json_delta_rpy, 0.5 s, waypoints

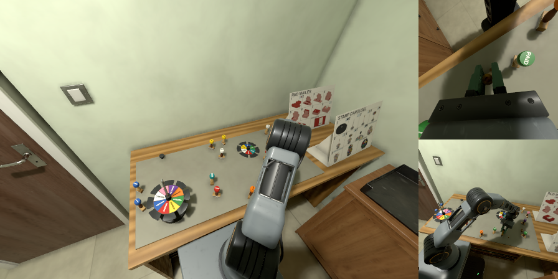R 301 -341 77, -59 25 -77, 39 92 0, 16. Base. Camera 18 135 674, 70 -27 -66, -37 -93 0

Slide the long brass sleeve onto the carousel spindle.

{"arm": {"position": {"x": 1.9, "y": 3.5, "z": 42.8}, "rotation": {"roll": 0.0, "pitch": 0.0, "yaw": -0.2}, "grip": 0.00}}
